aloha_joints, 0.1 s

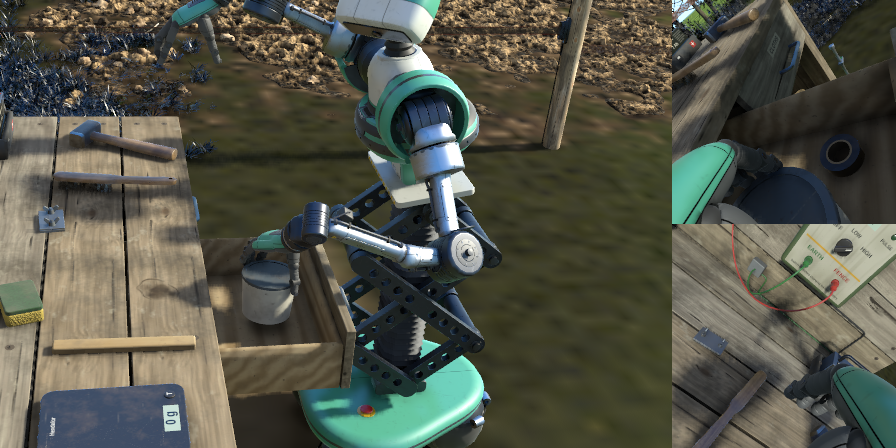R joints 121 12 -71 80 -109 102 -117, 539 34 1175, 0 0 -100, 100 0 0, 96, tips 15 -12 123, 21 106 124, 4 106 125, -13 107 122, -28 104 102. L joints -5 38 30 117 82 -92 -55, 383 340 819, 4 -9 -99, -51 85 -10, 96, tips 15 15 121, 21 -108 123, 4 -111 122, -12 -108 121, -28 -103 103. Torso joints 197. Camera 700 1973 1859, -23 -85 -48, -97 21 9
[-0.081, 0.655, 0.515, 2.047, 1.434, -1.600, -0.951, 1.00, 0.015, 0.015, 0.121, 0.021, -0.108, 0.123, 0.004, -0.111, 0.122, -0.012, -0.108, 0.121, -0.028, -0.103, 0.103, 2.106, 0.216, -1.234, 1.398, -1.907, 1.778, -2.043, 1.00, 0.015, -0.012, 0.123, 0.021, 0.106, 0.124, 0.004, 0.106, 0.125, -0.013, 0.107, 0.122, -0.028, 0.104, 0.102, 0.197]

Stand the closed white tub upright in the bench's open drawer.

[-0.098, 0.635, 0.485, 2.009, 1.411, -1.567, -1.018, 0.99, 0.013, 0.005, 0.123, 0.020, -0.095, 0.127, 0.004, -0.108, 0.122, -0.012, -0.102, 0.123, -0.028, -0.103, 0.103, 2.106, 0.217, -1.234, 1.400, -1.906, 1.779, -2.043, 1.00, 0.015, -0.012, 0.123, 0.021, 0.106, 0.124, 0.004, 0.106, 0.125, -0.013, 0.107, 0.122, -0.028, 0.104, 0.102, 0.197]
